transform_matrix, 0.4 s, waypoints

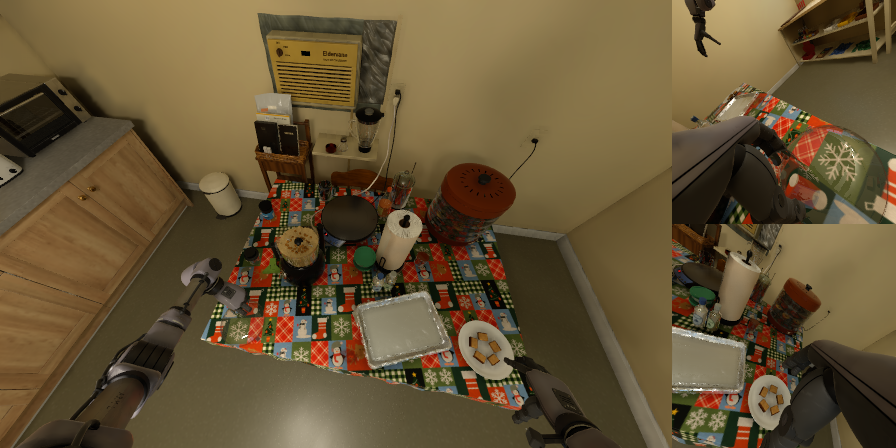R 360 -386 326, 0 0 -100, 100 0 0, 96, tips 15 -12 123, 26 105 124, 5 106 125, -16 106 122, -40 102 103. L 319 462 82, 0 0 -100, 9 100 0, 53, tips 14 -9 124, 23 -76 125, 5 -77 125, -11 -41 59, -27 -38 54. Base. Head 20 55. Camera 228 25 995, 54 20 -82, 34 -94 0
right matrix: 0.000 1.000 0.000 0.360 1.000 0.000 0.000 -0.386 0.000 0.000 -1.000 0.326; gripper: 0.096; thumb: 0.015 -0.012 0.123; index: 0.026 0.105 0.124; middle: 0.005 0.106 0.125; ring: -0.016 0.106 0.122; little: -0.040 0.102 0.103
left matrix: -0.996 0.088 0.001 0.319 0.088 0.996 -0.002 0.462 -0.001 -0.001 -1.000 0.082; gripper: 0.053; thumb: 0.014 -0.009 0.124; index: 0.023 -0.076 0.125; middle: 0.005 -0.077 0.125; ring: -0.011 -0.041 0.059; little: -0.027 -0.038 0.054
base: 0.000 0.000 0.000
head: 0.349 0.960

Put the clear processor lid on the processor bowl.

left matrix: -0.997 0.080 0.001 0.324 0.080 0.997 -0.002 0.464 -0.001 -0.002 -1.000 0.119; gripper: 0.038; thumb: 0.018 -0.047 0.116; index: 0.021 -0.058 0.121; middle: 0.005 -0.057 0.119; ring: -0.011 -0.042 0.056; little: -0.027 -0.039 0.052
head: 0.348 0.961
